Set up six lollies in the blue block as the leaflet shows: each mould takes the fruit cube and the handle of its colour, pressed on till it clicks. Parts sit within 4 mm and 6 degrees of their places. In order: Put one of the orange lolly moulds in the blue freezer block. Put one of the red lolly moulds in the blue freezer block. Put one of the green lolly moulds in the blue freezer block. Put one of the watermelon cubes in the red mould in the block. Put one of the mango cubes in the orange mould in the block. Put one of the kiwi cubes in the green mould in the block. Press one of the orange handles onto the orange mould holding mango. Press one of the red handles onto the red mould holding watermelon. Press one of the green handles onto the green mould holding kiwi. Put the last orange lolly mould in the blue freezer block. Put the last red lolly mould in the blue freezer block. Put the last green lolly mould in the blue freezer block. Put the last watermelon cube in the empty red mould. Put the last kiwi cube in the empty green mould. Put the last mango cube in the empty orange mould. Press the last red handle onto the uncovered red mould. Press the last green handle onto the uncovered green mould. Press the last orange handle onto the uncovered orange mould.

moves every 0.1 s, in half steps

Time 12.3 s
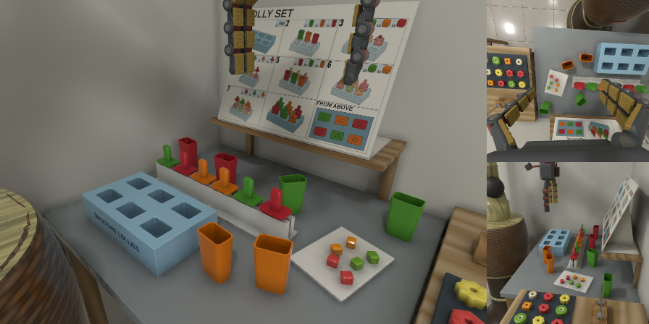C525 R514512348499600500418499557132e425397315

R496496499500500500460
R485496501500494500460
R464498504500484500460
R435500508500470500500
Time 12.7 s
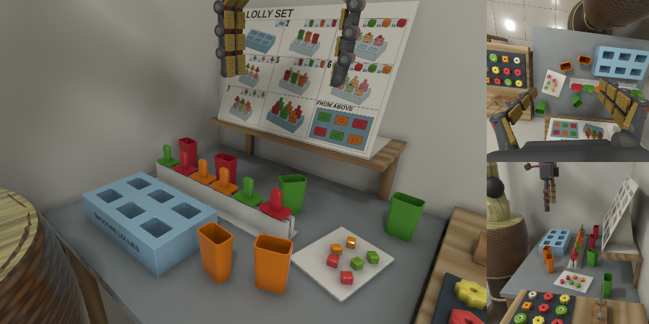C525 R510512349499600500414499550124e423396315

R412502513500456500460
R412522513500446500460
R430550511500444500460
R455572507499444502460
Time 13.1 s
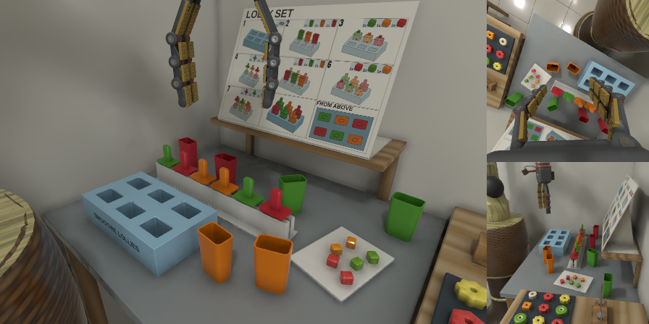C525 R493520351501600500401501514088e412396312

R473580505501444503460
R482584502501444503467
R485584499500444500500
R488586498501444498500
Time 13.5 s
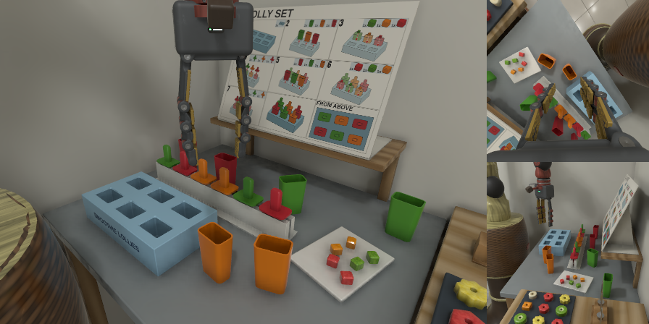C525 R490538352500600499404500472052e419398316

R490588498503444499500
R492590499502446501500
R496590501500450500500
R498576499501460498500
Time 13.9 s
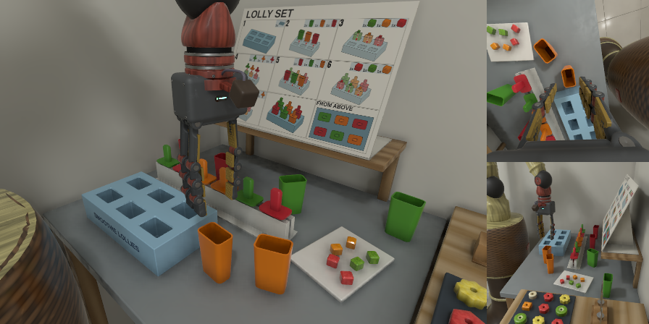C525 R488558352499600500421499438051e431404322

R498550499501474498500
R499524497501486498500
hold
R498498499
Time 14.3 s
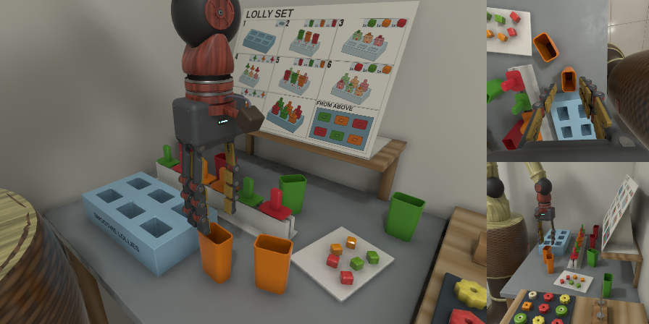C525 R488563352500600500427500431051e436407325

hold
hold
hold
hold
R497494497
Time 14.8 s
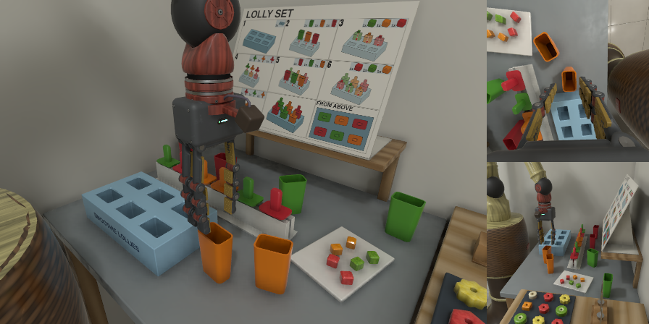C525 R488563352500600500427500431051e436407325

hold
hold
hold
R498500499
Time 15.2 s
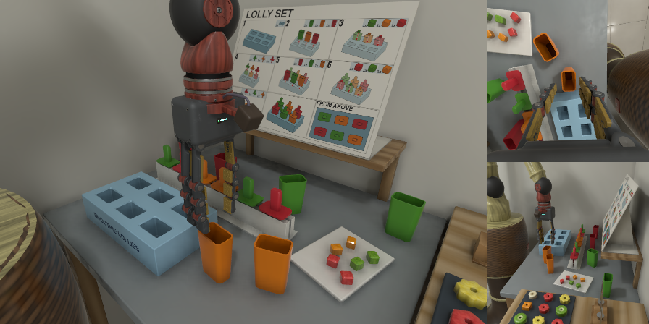C525 R488563352500600500427500431051e435407324

R499512497
R498528493
R498542495
R497546497
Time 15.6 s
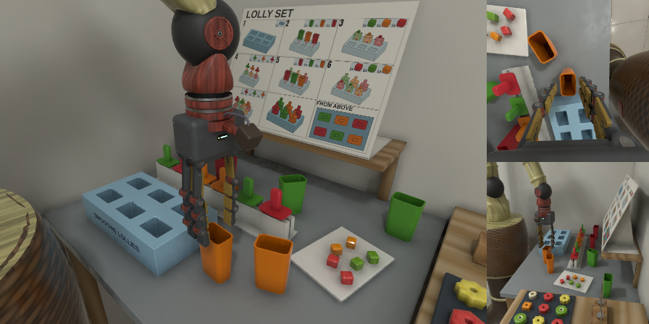C525 R488570351500600500427500431051e439410326

R498536499
R498520499
hold
R499498497
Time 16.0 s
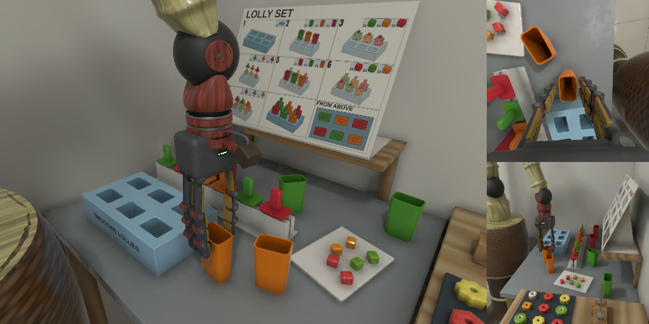C525 R488574351500600500427500431051e443413329

hold
R498498499500500500483
hold
hold
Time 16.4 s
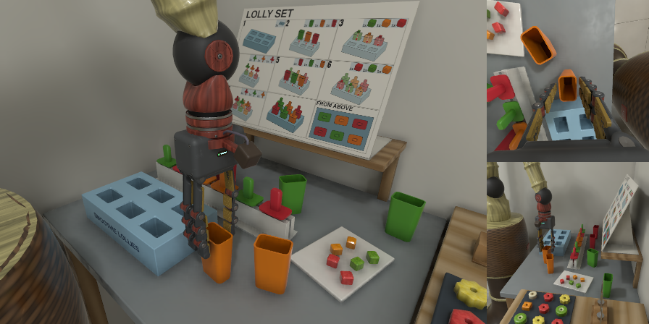C525 R488575351500600500427500431049e443413329

hold
hold
hold
hold
hold
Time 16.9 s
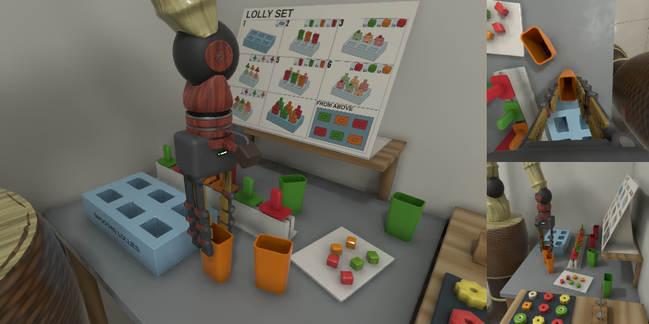C525 R488574351500600500427500431035e443413329

R498476499
R498454499
R492428505500498500500
R482414515500496500500
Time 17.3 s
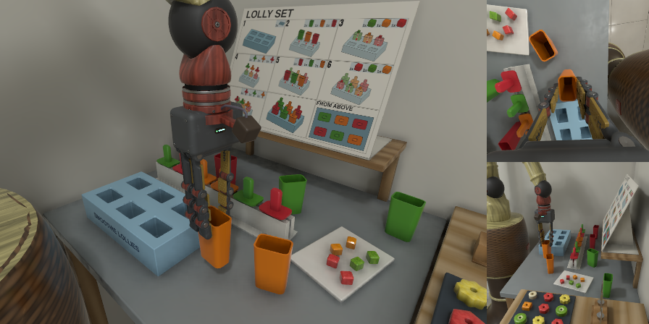C525 R487564352500600500428500431035e437408325

R471410534500496500500
R459424549500496500500
R449444562500494500500
R440464570501494503500
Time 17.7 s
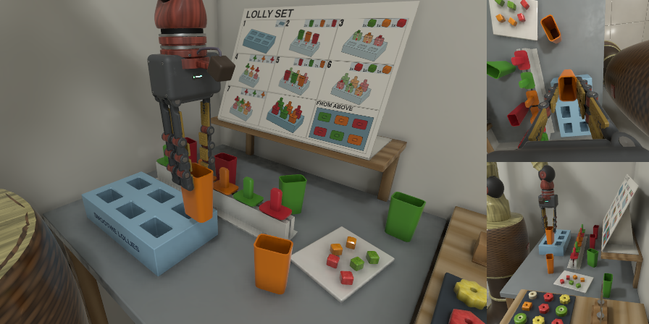C525 R478550363501600499431501428035e423402322

R436480577501494503500
R435492578501494503500
R435500578501494503500
R436506577
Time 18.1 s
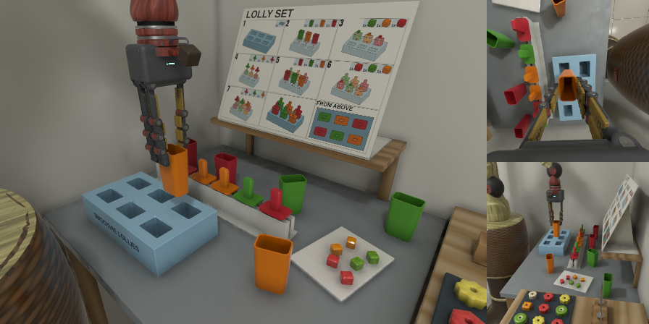C525 R465548380501600499433500425035e419401325

R437516573501496503500
R444524565504496501500
R463530542
R482526519503498503500
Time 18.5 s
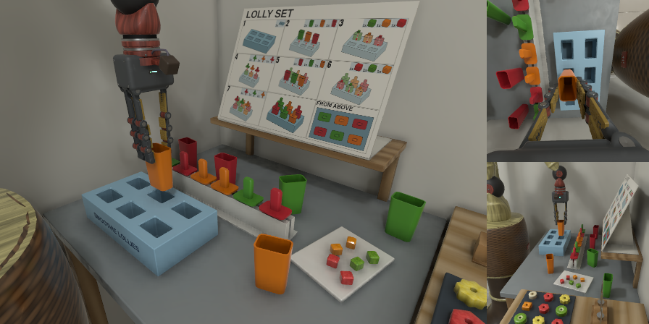C525 R455554392501600499435500424035e419403333

R494516504501498503500
hold
hold
hold
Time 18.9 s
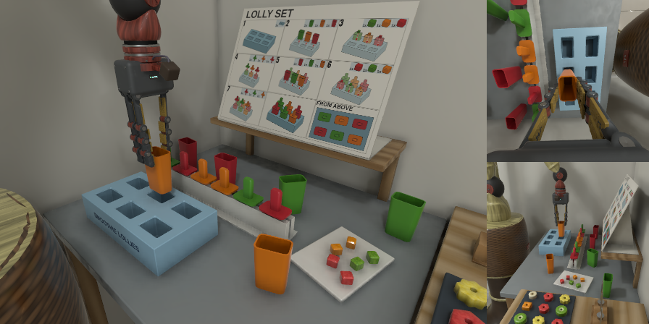C525 R455555392500600500435500424035e420404335

hold
hold
R501498496
R501498496
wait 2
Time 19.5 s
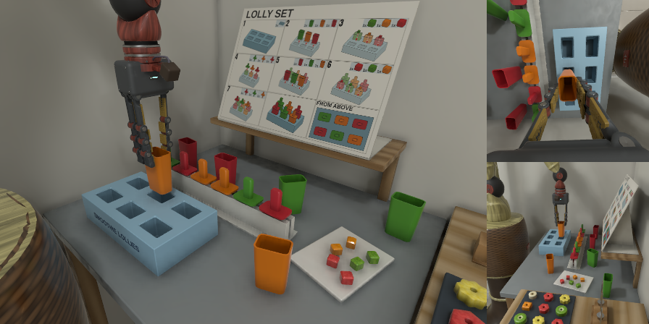C525 R455556392500600500435500424035e420404336

R499506496
R498518495501500498500
R498534495
R499546496
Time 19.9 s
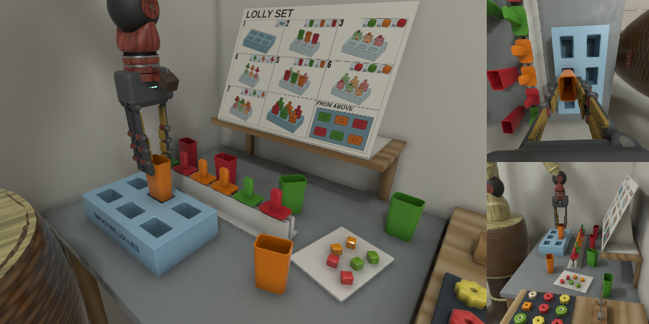C525 R454561392501600500436500424035e422406338

R501548496
R501542498500500500500
R501528498
R499514497500500500511
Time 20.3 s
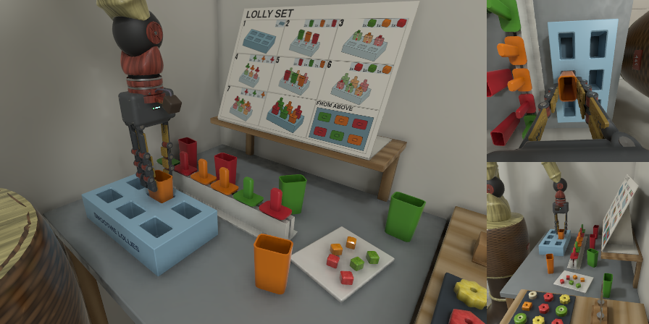C525 R455570392501600499436500424035e426410344

R499504496
hold
hold
hold
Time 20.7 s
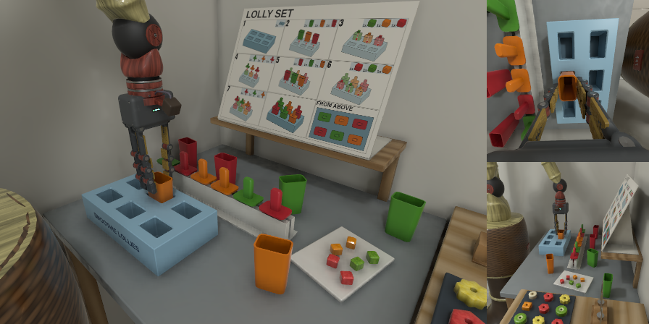C525 R455570391501600499436500424040e426411345

hold
hold
hold
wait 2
R501478498
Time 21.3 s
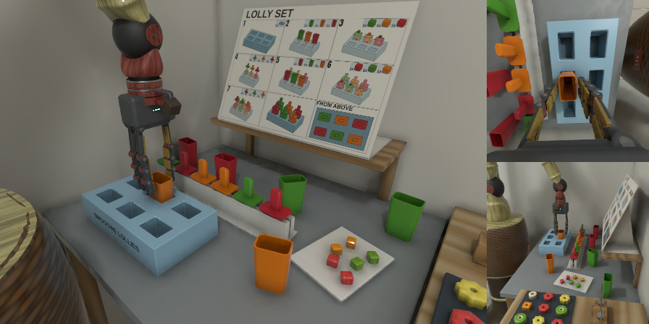C525 R454570391501600499436500424047e426411345

R504460501500500500505
R517442517
R534438534
R554450556
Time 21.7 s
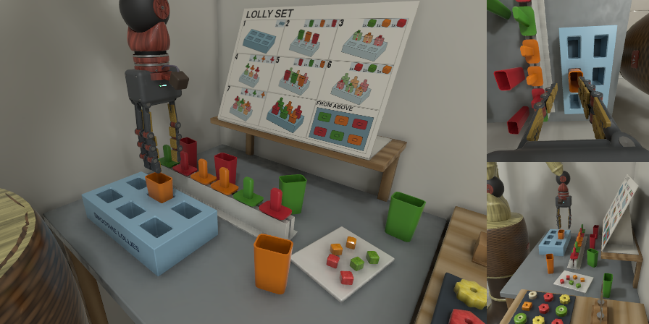C525 R459558397501600500435500424049e424407341

R566474569
R571490575500498500500
R571494573
R568496572
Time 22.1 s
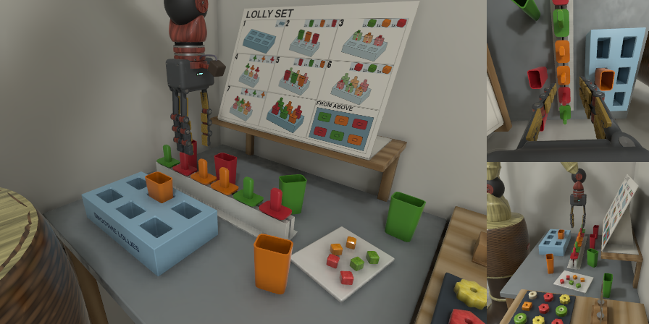C525 R474557413500600499436499423052e432411351

R566502571503500499500
R565514566
R559524560
R539528540503498499500
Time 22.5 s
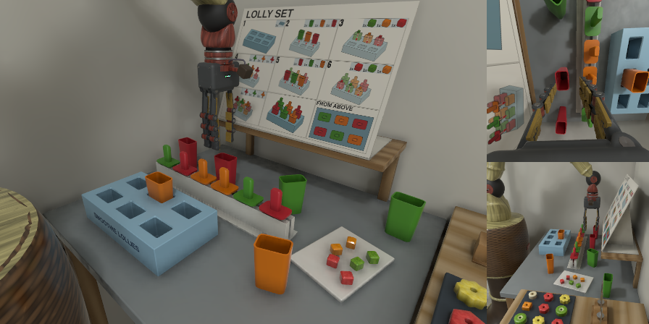C525 R487561427500600499436499423052e441420362

R519524518
R504512501503500499500
hold
hold
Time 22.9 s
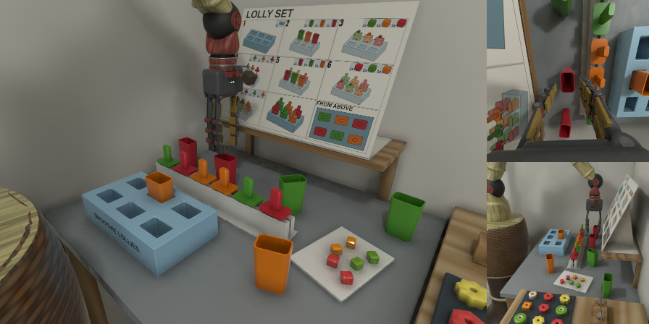C525 R488564428500600500437500423052e443423364

R501498498
R501502498
R501512498
R500526500
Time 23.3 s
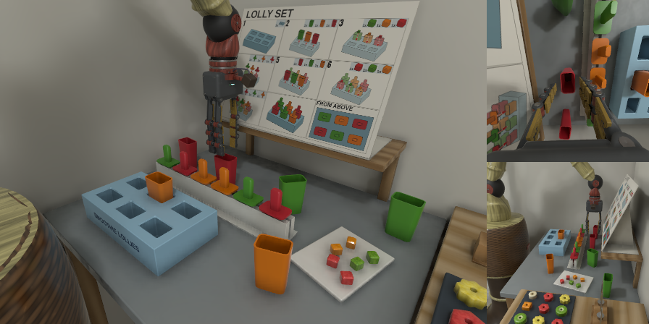C525 R488566429500600500437500423052e443423365

R500540500
R501544498
R499534496
R499518496
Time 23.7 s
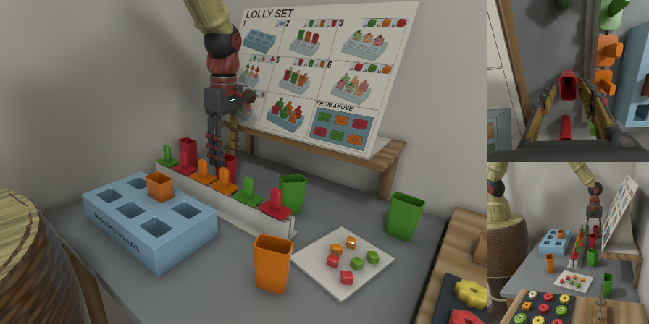C525 R488574429500600500437500423052e446428369

hold
hold
R501496498
R501498498500500500482
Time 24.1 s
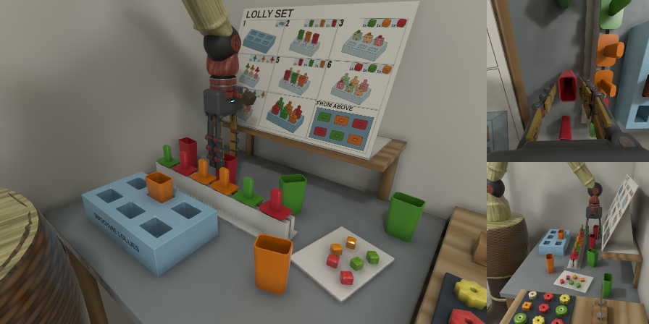C525 R488575429500600500437500423052e446429369

hold
hold
hold
hold
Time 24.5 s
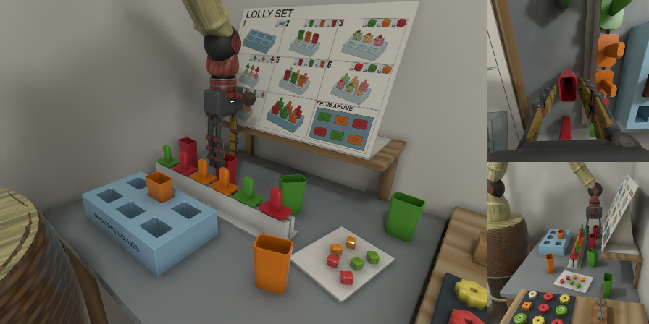C525 R488575429500600500437500423048e446429369

hold
hold
hold
hold
hold
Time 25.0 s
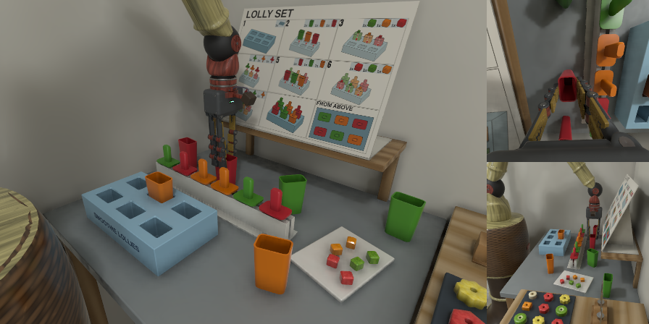C525 R488575429500600500437500423035e446429369

R501476498
R499452496
R497420490
R494404481
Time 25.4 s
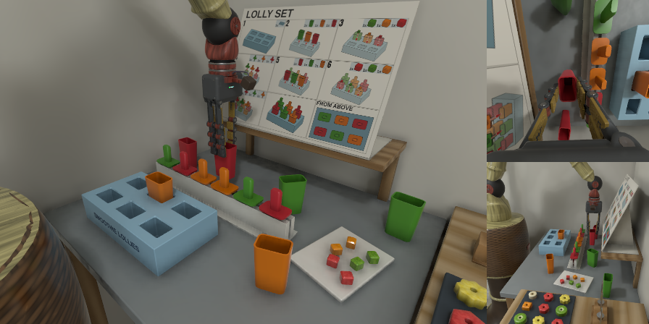C525 R488564428500600500437500423035e443424365

R490398469
R486404452
R479420435499502502500
R475438418
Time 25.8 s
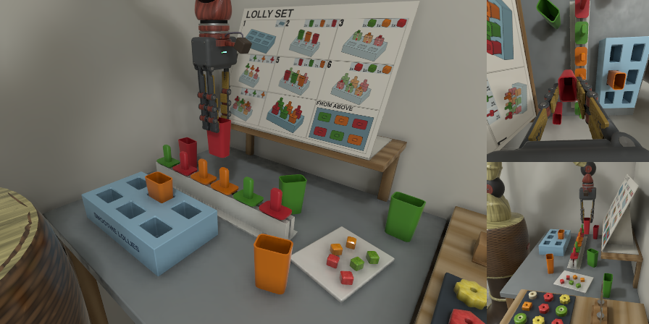C525 R484545417500600501436501423035e436411352

R470460406
R468478401
R467494398
R468502397
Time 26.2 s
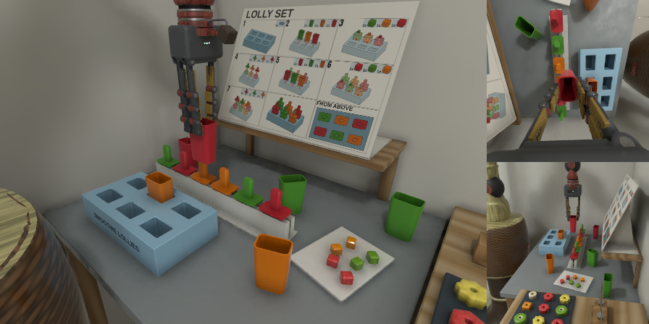C525 R478542397500600501436501423035e427404336

R467510398
R467520403
R476542427
R485562454497502501500
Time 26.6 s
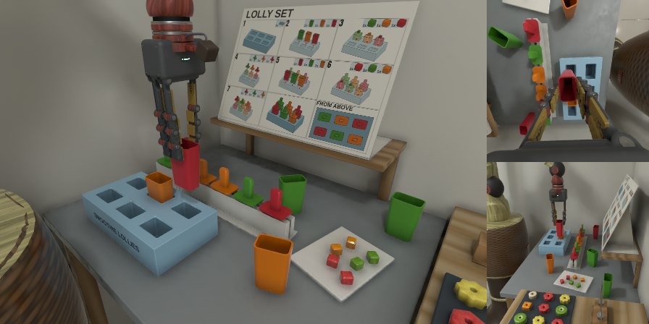C525 R472548379500600501436501423035e422402327

R493560478
R498540493
R499516497
hold
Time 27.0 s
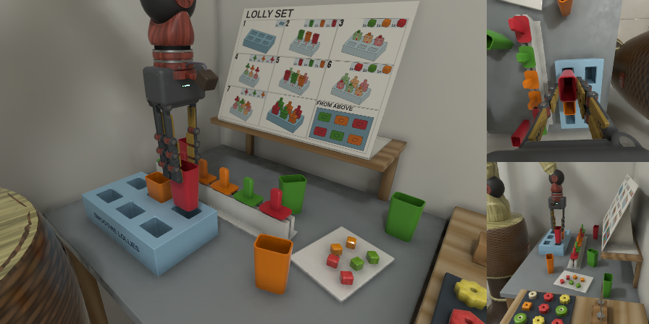C525 R471557378499600500435499424035e426405331

hold
hold
R501508498501500498500
R500518500
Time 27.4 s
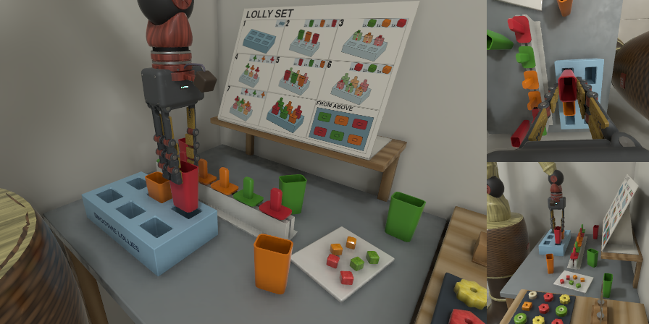C525 R471558378500600500435500424035e426405331

R498534499501500498500
R501542498
R499546496
R501540498
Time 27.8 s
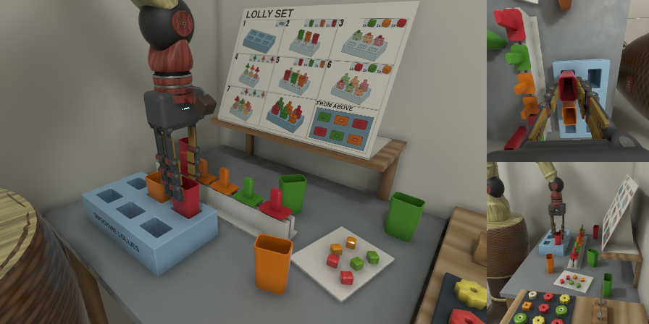C525 R471567378501600500435501424035e431409336

R499528497
R499514497500500500511
hold
R501498498
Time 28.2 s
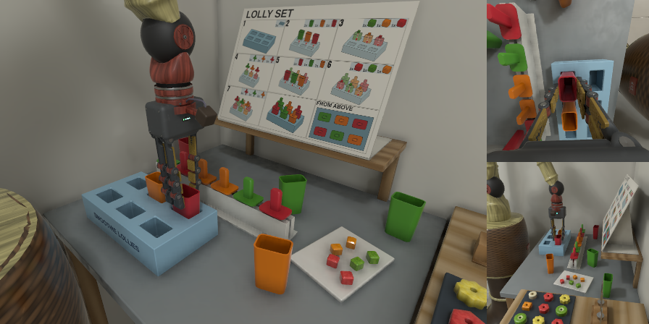C525 R471570378501600500435500424035e433411339

hold
hold
hold
hold
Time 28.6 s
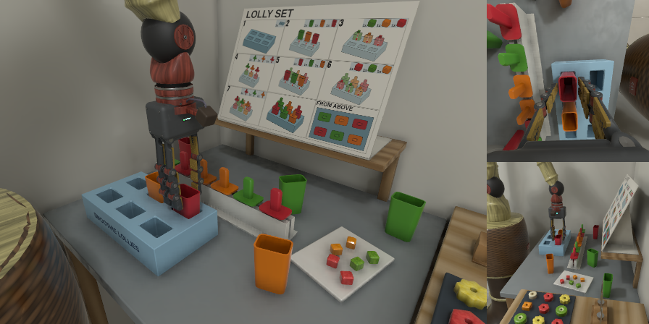C525 R471570378501600500435500424047e433411339

hold
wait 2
R499478497
R503456497500500500505
R526436493
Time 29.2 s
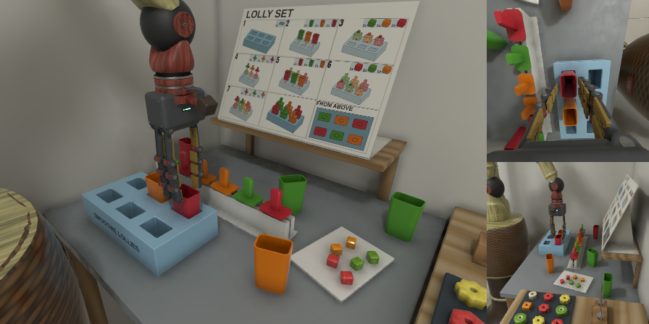C525 R472565378501600500435501424046e431409336

R552430487
R583444483500502500500
R601466481
R609482480
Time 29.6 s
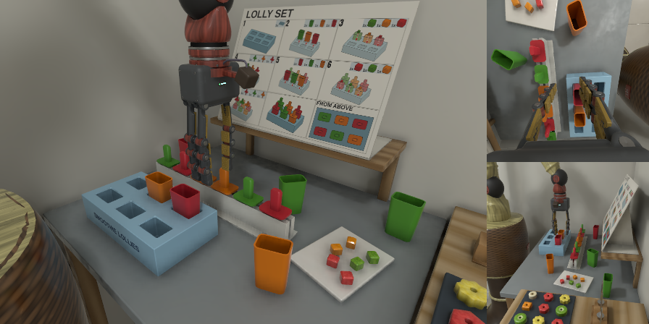C525 R490555375500600500434501424051e433406332

R611484481498502499500
R611484483
R609486487501502498500
R608486490501502498500
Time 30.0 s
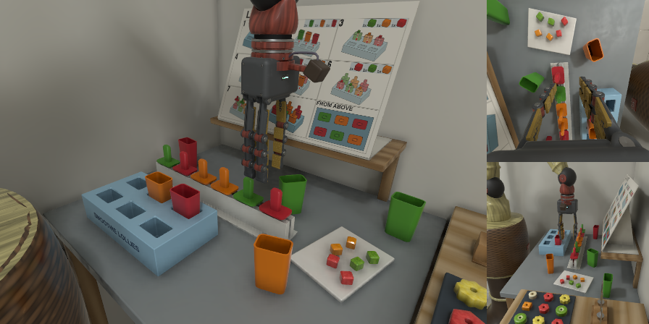C525 R513552372500600501434500425051e445410333

R609486493
R610484497499502497500
R609486499499504497500
R607484503
